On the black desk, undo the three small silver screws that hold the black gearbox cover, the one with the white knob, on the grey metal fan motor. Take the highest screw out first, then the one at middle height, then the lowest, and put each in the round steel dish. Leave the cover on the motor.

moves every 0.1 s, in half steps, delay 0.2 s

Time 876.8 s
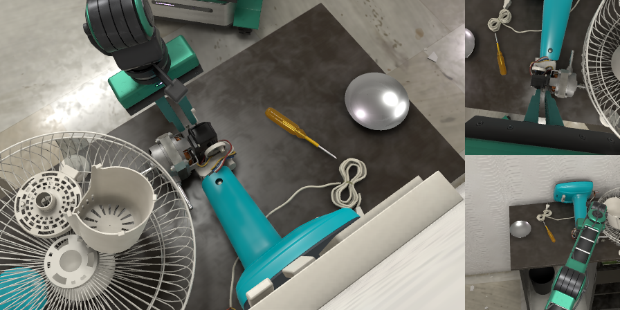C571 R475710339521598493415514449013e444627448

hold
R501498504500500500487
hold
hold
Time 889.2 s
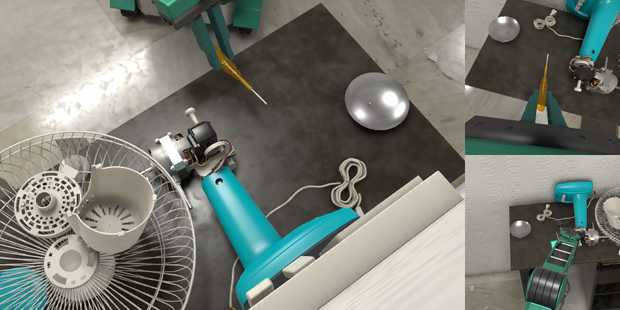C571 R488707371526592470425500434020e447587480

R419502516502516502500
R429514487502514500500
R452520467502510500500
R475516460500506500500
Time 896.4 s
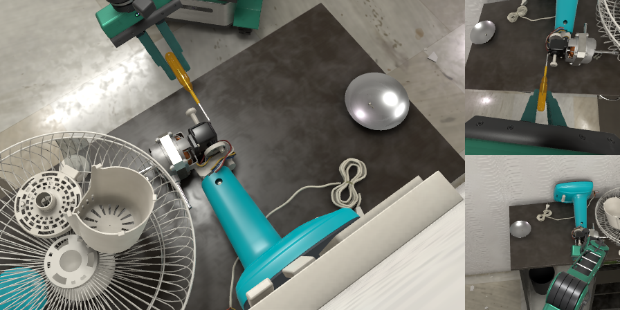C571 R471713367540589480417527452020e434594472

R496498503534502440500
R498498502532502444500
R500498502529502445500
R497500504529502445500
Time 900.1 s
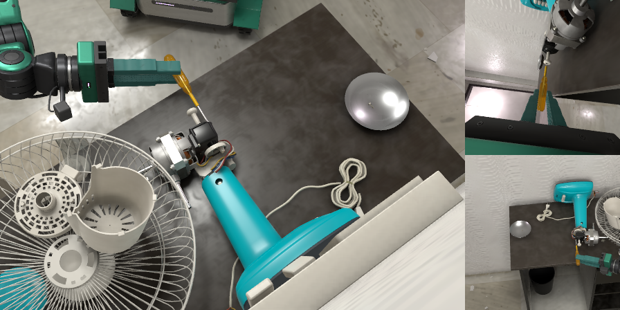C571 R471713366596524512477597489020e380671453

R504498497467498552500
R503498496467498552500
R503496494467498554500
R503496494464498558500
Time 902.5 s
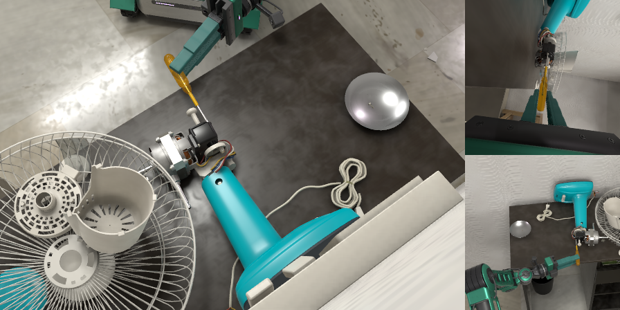C571 R469713365440505420498400495020e522637482

R502498500
R499498506500498498500
R499498508506500487500
R499498508516500472500
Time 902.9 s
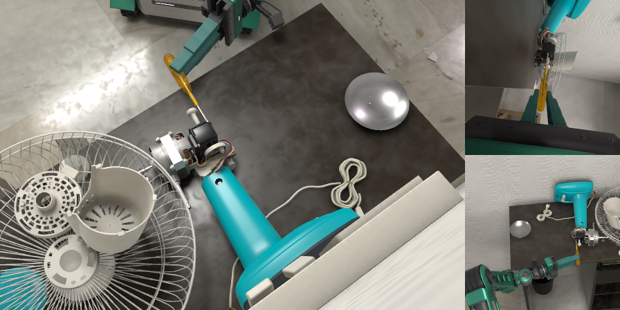C571 R469713365440505420498400495020e522637483

R497500506526500455500e428390499
R499500504534502442500
R501500504539502435500
R503500504541502433500
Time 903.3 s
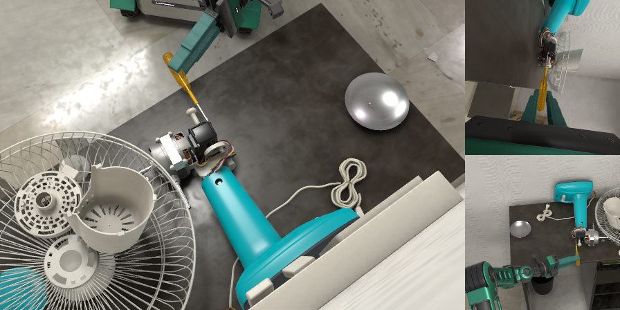C571 R468713366444529422474405482020e508613485

R503498504541500431500
R504498503542500429500
R504498503539500431500
R503498504539500431500
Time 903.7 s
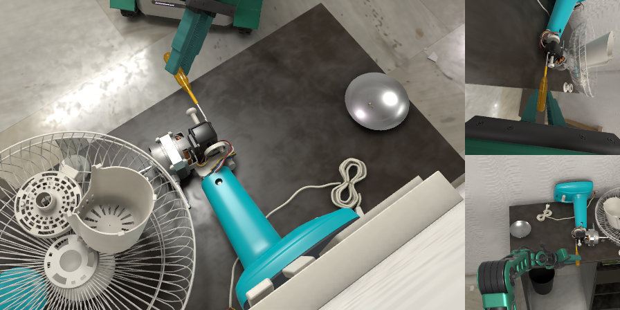C571 R469714367468572438434436460020e477590486

R501498504539500433500
R499498504539500435500
R501500504537500436500
R500500502535502436500
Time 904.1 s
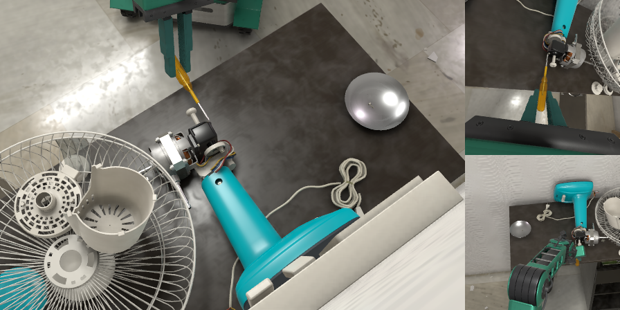C571 R470714367508592462415487450020e451588479

R500500502537502434500
R501500504539502433500
R497500504539502433500
R497500504534502438500
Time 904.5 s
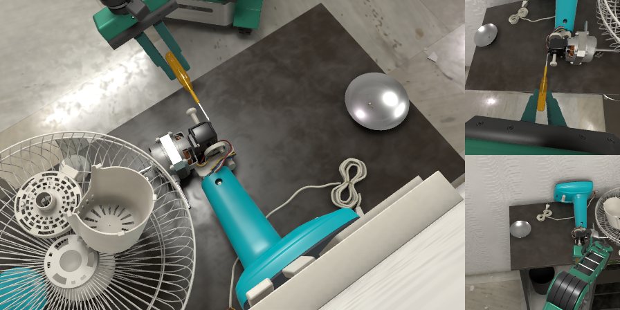C571 R471713367543588482418531453020e430597469

R497498504530502443500
R499500504529502445500
R499502504529502447500
R501500504529502447500
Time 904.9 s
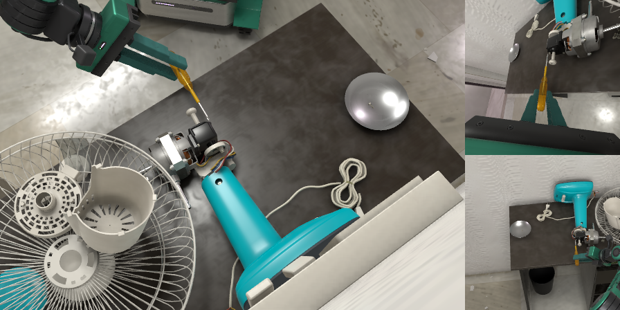C571 R471713368577564501440573467020e400625456

R501500504529502447500
R500502502529502447500e466726496
R499502504529502451500e483704506
R499498506524502457500e505670507
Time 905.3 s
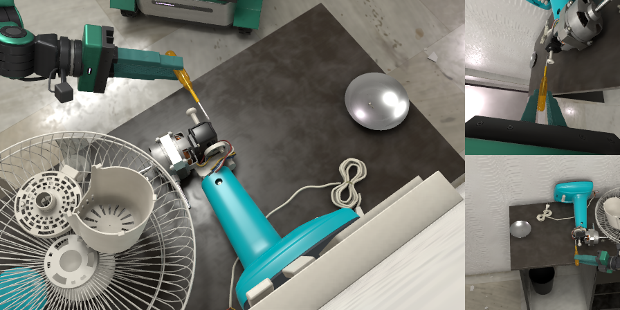C571 R471712368594531511471594485020e383662452

R501498504518502468500
hold
hold
hold
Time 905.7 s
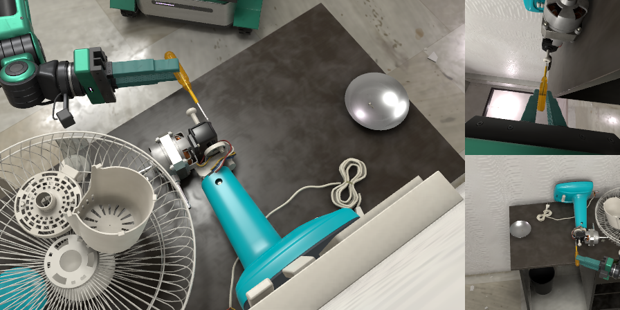C571 R471713368599499512500600503020e378692455

R503496504500500500500
hold
hold
R502498502
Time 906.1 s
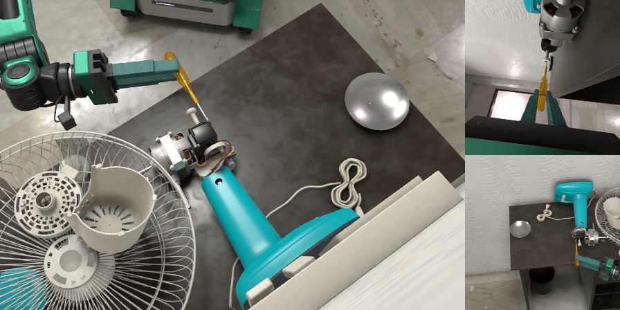C571 R471713368599498512502600504020e378693455

R500498500500498500500
hold
R504496501
R506496499
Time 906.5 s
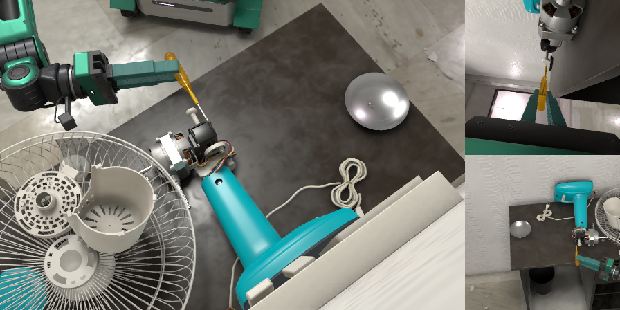C571 R471713367599498513502600504020e379695454

R506496497
hold
hold
R508496497490502513500
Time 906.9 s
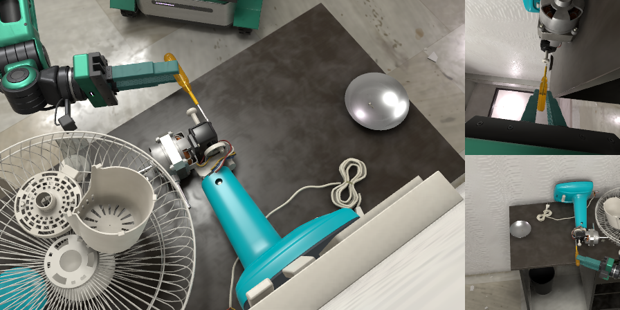C571 R471713367599498514502600504020e380695454

R508498497482502526500
R508496497477502539500
R507496495472500547500
R507496495469500552500
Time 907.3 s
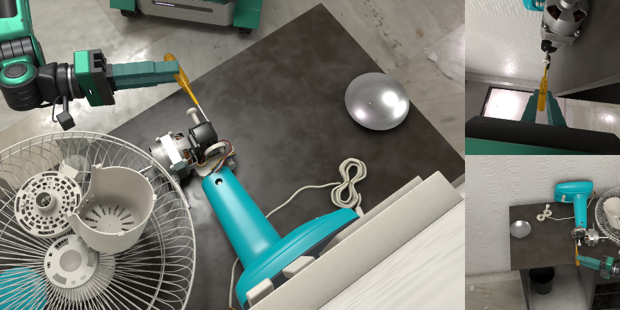C571 R471713367599510514490599496020e379680453

R507496495469500550500
R507496495469500552500
R505498495467500552500e601358499
R505496495467500552500
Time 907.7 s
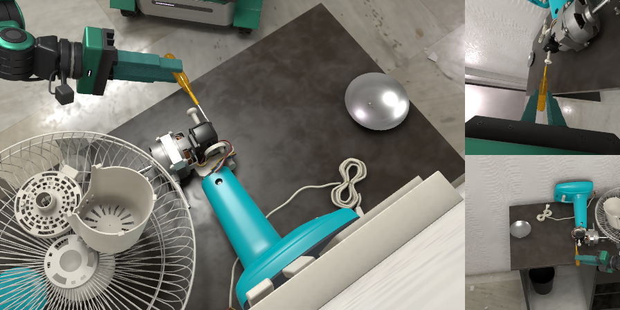C571 R471714367590543510460589479020e384652453

R505496493467498554500
R505496493464498558500
R505496493462498560500
R498496498461498563500
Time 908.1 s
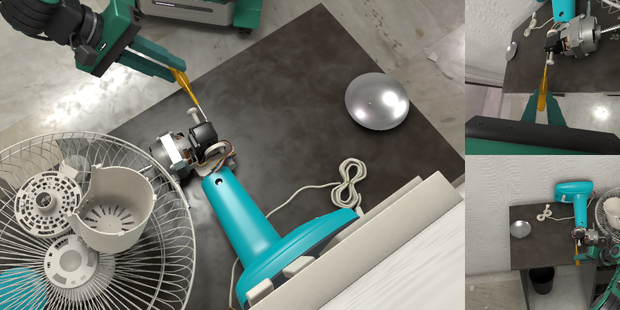C571 R470714367564577495428557460020e414609461

R496494497461498563500
R496494497462496562500
R496494497462496562500
R498492498463496564500
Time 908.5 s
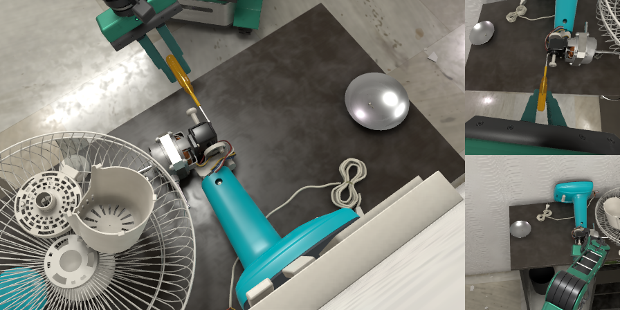C571 R471714366530592476414515451020e439593472

R498492498463496564500
R498492498464496562500
R498494498461496563500
R498494498462496562500
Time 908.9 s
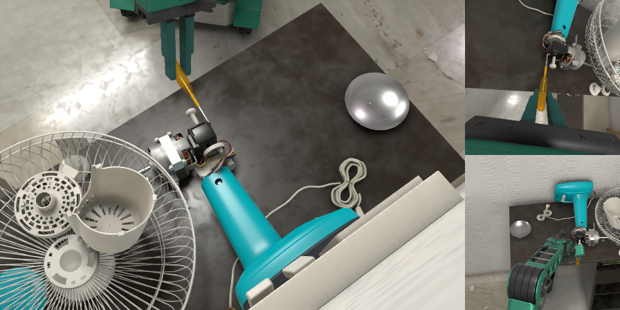C571 R470714366485584449422458453020e471589484

R498492500464496562500
R498492500463496564500
R498492500463496564500
R500492500461496563500
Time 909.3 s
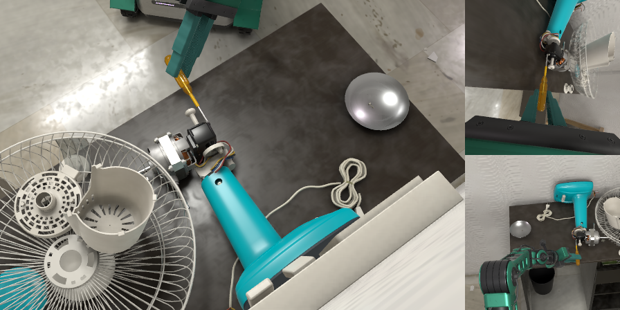C571 R469714365454554430451418469020e498604485

R500492500466498556500
R500492500472498545500
R500492500484498528500
R502494500492500513500
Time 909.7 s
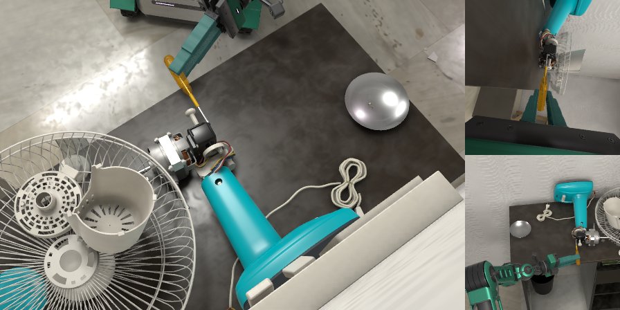C571 R469713365441514420490401490020e520632483

hold
hold
R499496504
R499498508
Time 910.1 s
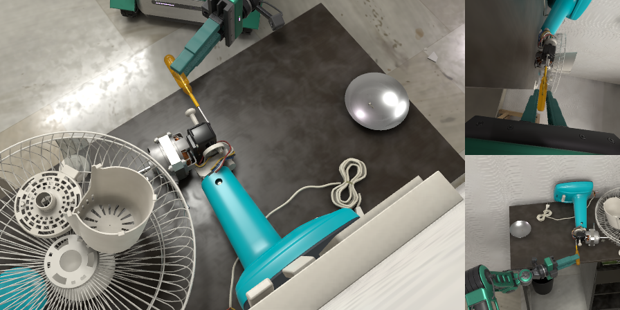C571 R469713365441505420499400495020e522637483

R497498510
R495498507500500498500
R494496503508502487500
R496498501516502472500
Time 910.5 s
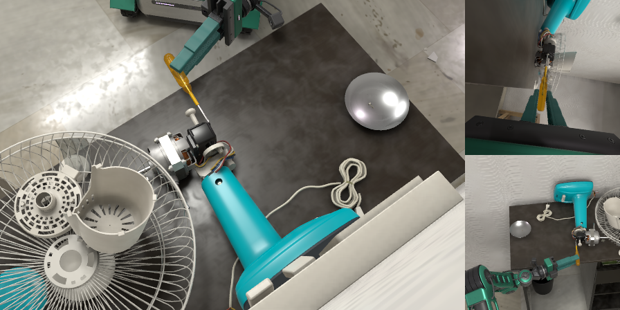C571 R469713366441504419499400496020e522637483

R496498501526502453500e424386496
R500500502534502442500
R501500504539502435500
R501500504541502431500
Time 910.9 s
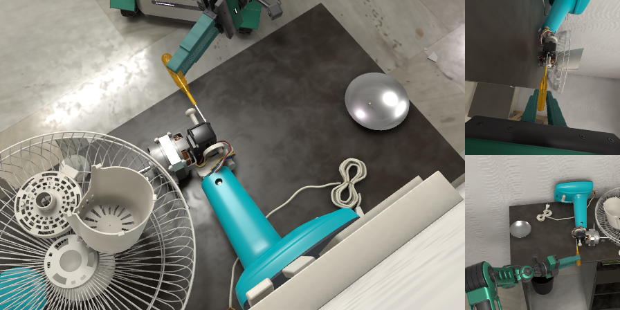C571 R468713366443524422479403486020e514621484

R503498504541500431500
R506498503539500431500
R504498503540500429500
R504498503539500431500
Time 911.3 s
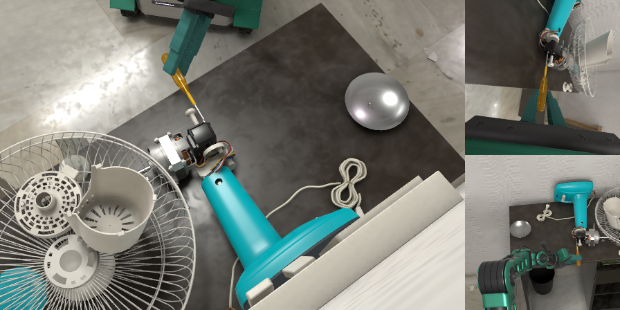C571 R468714366467571438435436460020e478591486

R503496504539500433500
R501498504539500435500
R499500504537500436500
R499500504537500434500
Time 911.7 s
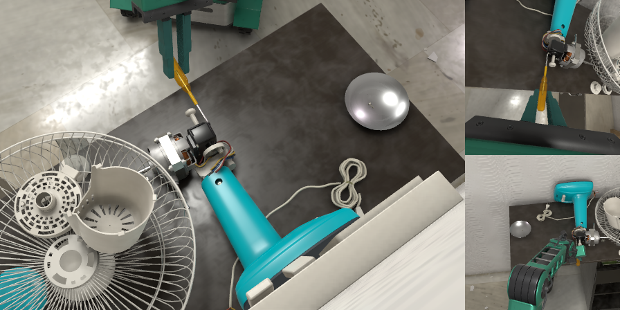C571 R469714366502591458415479451020e457587482

R501498504535500434500
R498500502537502432500
R499500504537502436500
R497500504534502440500
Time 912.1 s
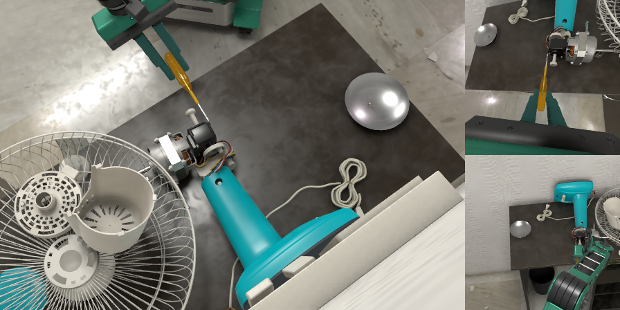C571 R470713367543588483418531453020e430597468

R499498504532502444500
R500500502529502445500
R500500502529502447500
R499500504529502447500
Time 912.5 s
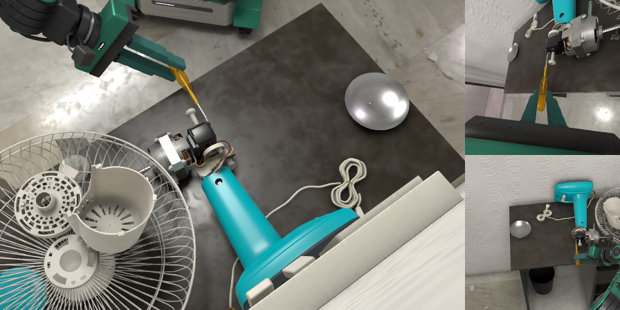C571 R471713367579562503442575469020e394634454

R499500504529502447500e444734484
R499502504529502445500e462730497
R499498504529502447500e487708504
R501496504526502455500e512674504
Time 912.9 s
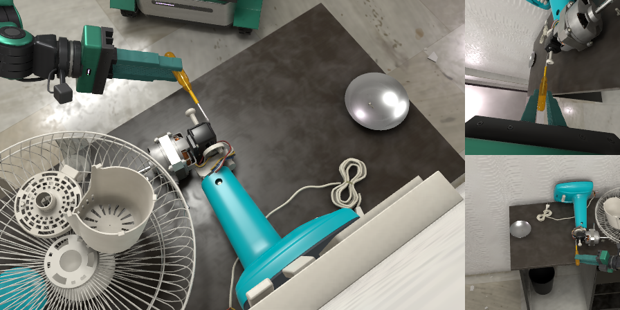C571 R471713367594532511469594485020e382662452

R501496506518502468500e526626499
R503498504
hold
hold
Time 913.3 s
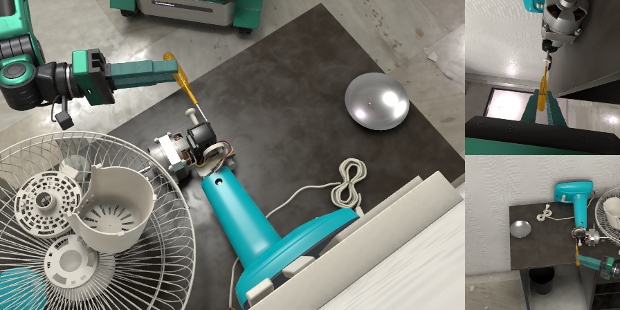C571 R470713367599498513501600504020e378694455

hold
hold
hold
R504496503
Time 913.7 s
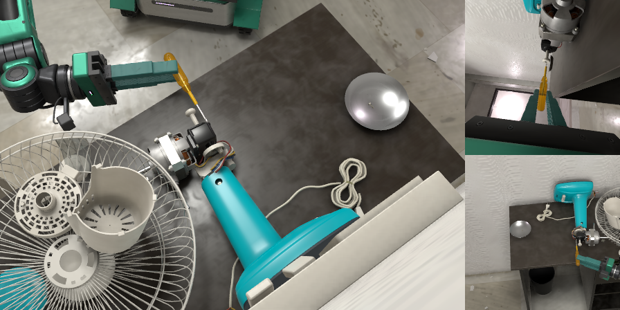C571 R470713367599498513502600504020e379694455

R504496501
R504496501
R504496499
R506496497
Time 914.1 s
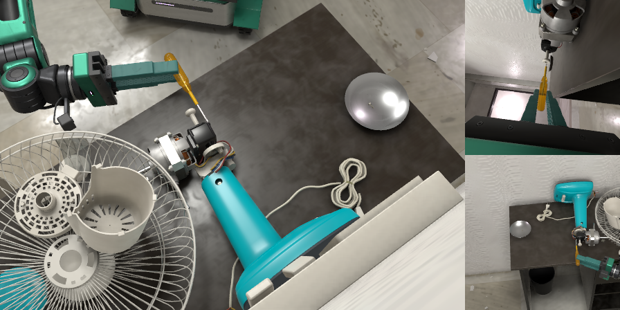C571 R471713367599498513502600503020e380694454

hold
hold
R501496504
R501496508
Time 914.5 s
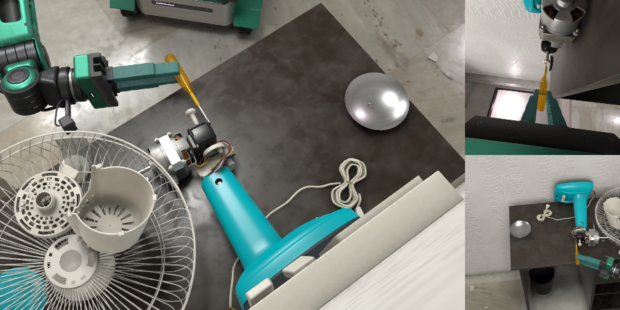C571 R471713366599498514502600503020e380695454

R497496510500502500500
R495496507
R497496504
R502496502
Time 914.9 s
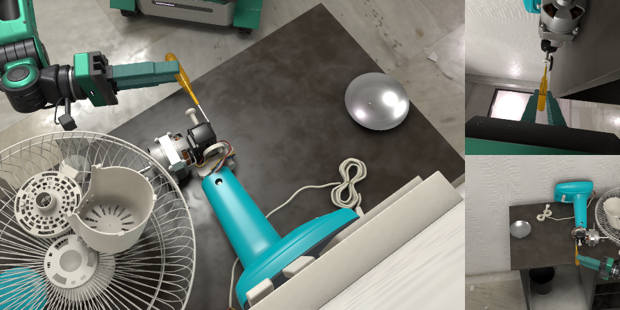C571 R470713367599498512502600504020e378694455

hold
hold
R504496503
R504496501
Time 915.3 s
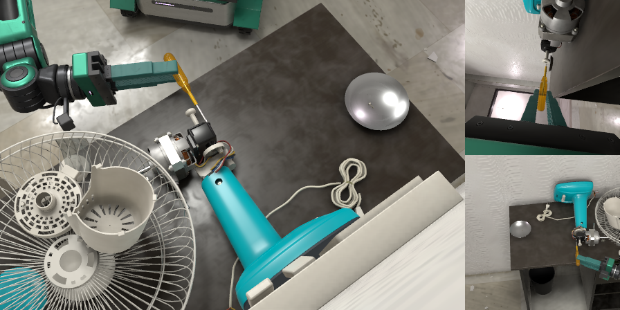C571 R470713367599498512502600504020e379694455

R506494499
R508494499
R508494499
hold
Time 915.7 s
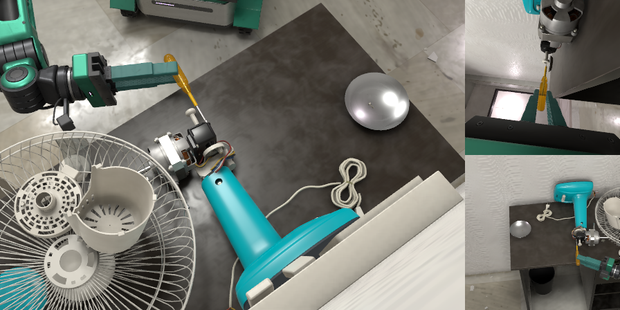C571 R470713366599498512501600504020e379694454

hold
R508496499490500511500
R508498497482500526500
R508496497477500539500
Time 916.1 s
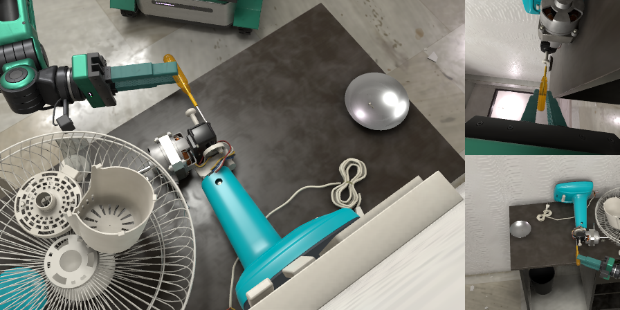C571 R470713366599498513501600504020e379694454

R508498497472500547500
R508498497469500550500
R506498497469500550500e565356484
R506496497469498552500e582356491
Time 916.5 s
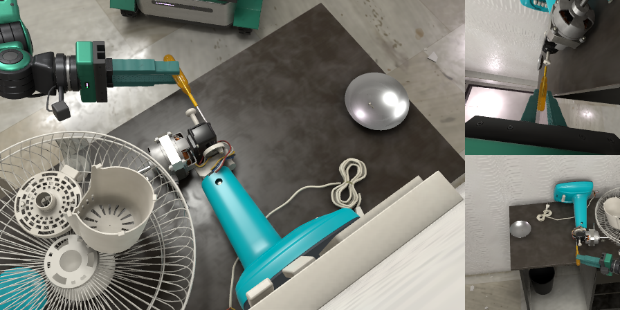C571 R470713366596524512477597489020e379671453

R506496497469498554500e597356499
R507496495469498552500
R507498495466498556500
R505498495464498558500
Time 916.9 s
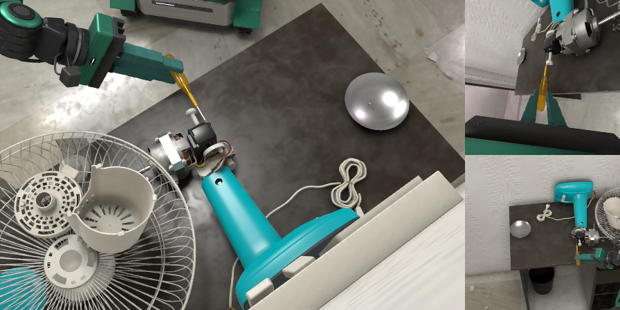C571 R470714366581559504445578470020e393633455

R505496495462498562500
R503496494462496562500
R503496494462496562500
R503496494462496562500
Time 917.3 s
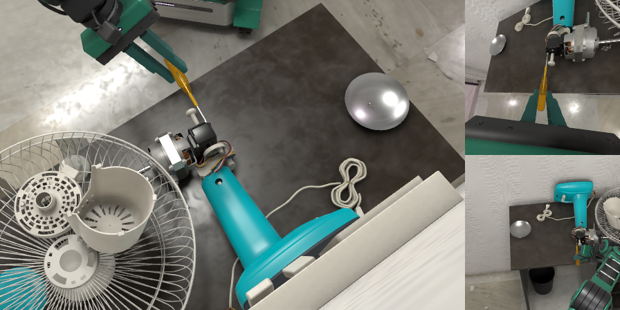C571 R470714366550585487420540455020e422602465

R503494494464496562500
R503494494463496564500
R503494494461494565500
R503494494461494565500
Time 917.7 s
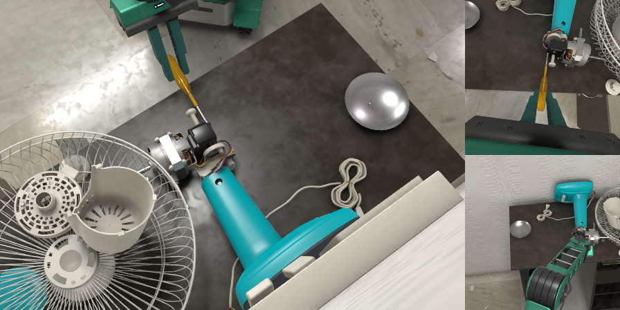C571 R469714366505592461415484451020e457588481

R503494494461494563500
R505494495464494562500
R505494495464496562500
R504494497463496564500
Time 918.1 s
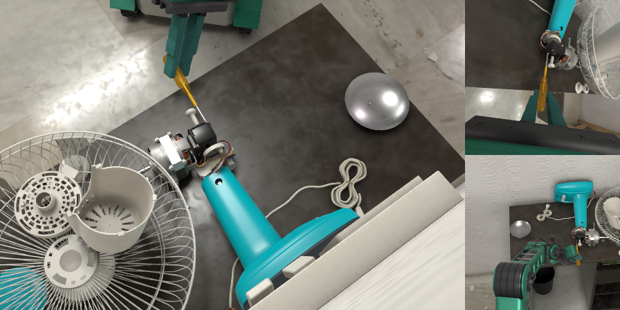C571 R469714366471575441431441459020e477591485

R505492495463494566500
R505492495463494566500
R504494497468496556500
R504494497474496543500
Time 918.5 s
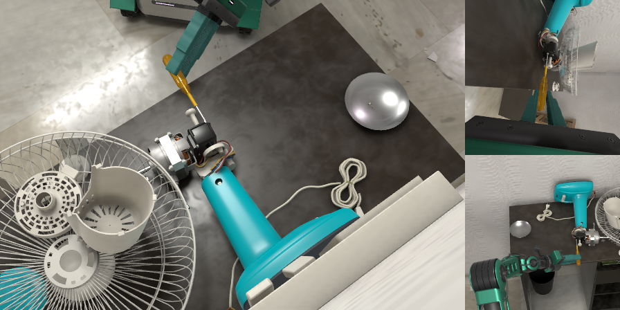C571 R468713365446538425466409478020e505611484

R504494497484496526500
hold
R506496497497498504500
hold
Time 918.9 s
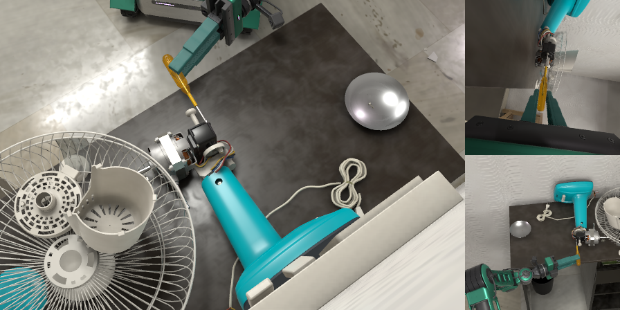C571 R468713365440505421498400495020e521637482

hold
hold
R500496502
R497496506500496498500
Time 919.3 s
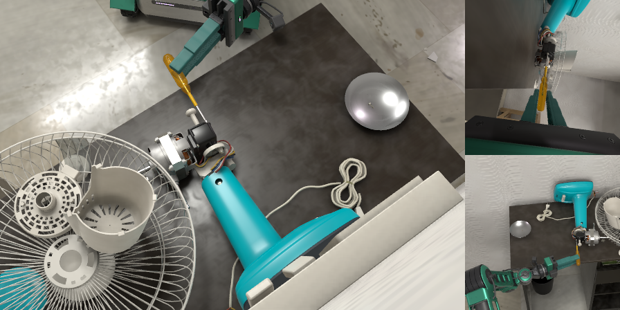C571 R469713365439505421498400495020e522637482

R497496510508498483500
R497498510519500466500
R497500508529502449500e415376499
R499502504536502440500e389366501
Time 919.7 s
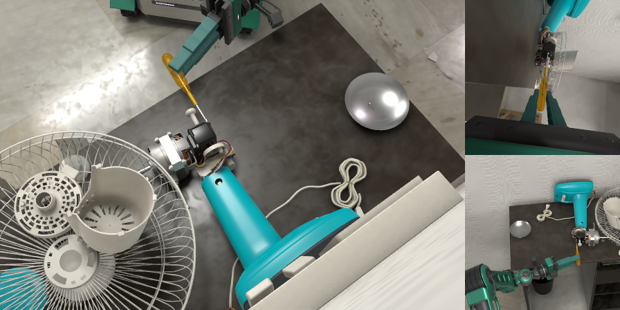C571 R468713366441509420494400493020e520633483

R503500504541502431500
R501500504547502421500
R505500505547500419500
R504494503545500421500
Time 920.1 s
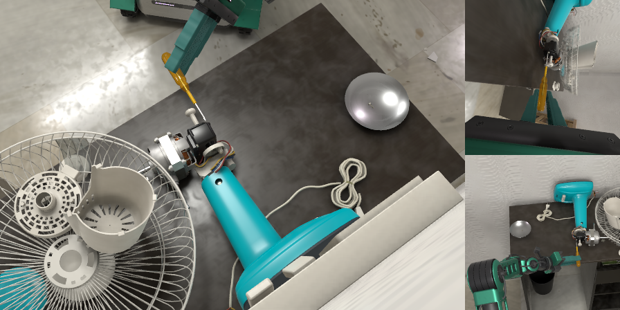C571 R468714367451550428455416472020e498603486

R505496505542500427500
R503496504537500432500
R500498502537500434500
R500498502537500436500
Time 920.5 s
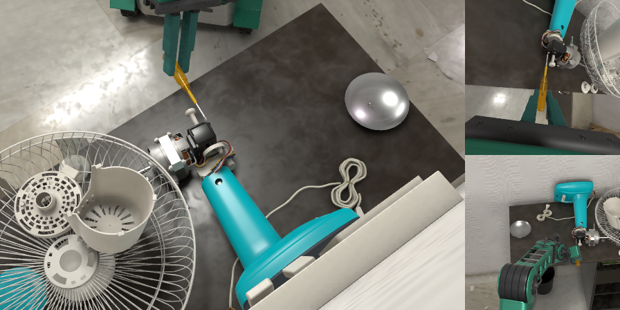C571 R469714367489587451420463453020e465587484

R499500504537500436500
R499498504535502436500
R497502504535502436500
R499500504534500438500
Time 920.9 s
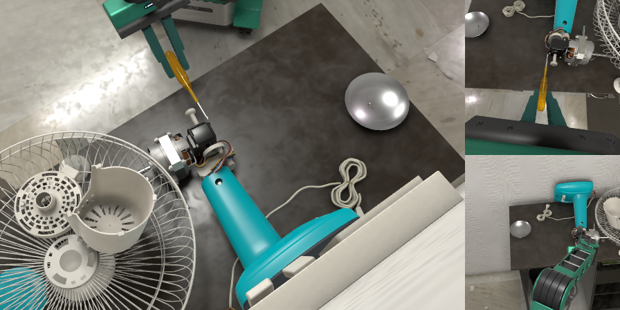C571 R470713367530592475414515451020e439592474

R497500504536500438500
R497498504532502440500
R496500503530502443500
R499498504529502447500
